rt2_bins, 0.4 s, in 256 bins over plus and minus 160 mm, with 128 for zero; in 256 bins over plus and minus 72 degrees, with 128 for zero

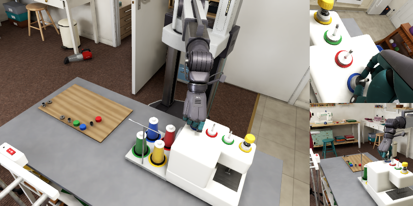R 642 364 231, -18 -10 -98, 83 52 -20, 2, tips 18 31 105, 19 63 105, 7 33 71, -8 29 65, -17 31 57. Base. Camera 1201 523 798, -65 -39 -65, -56 82 6

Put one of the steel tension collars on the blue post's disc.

0 128 128 151 128 128 128 236 128 125 128 128 131 128 128 128 130 128 128 129 128 128 130 128 128 128
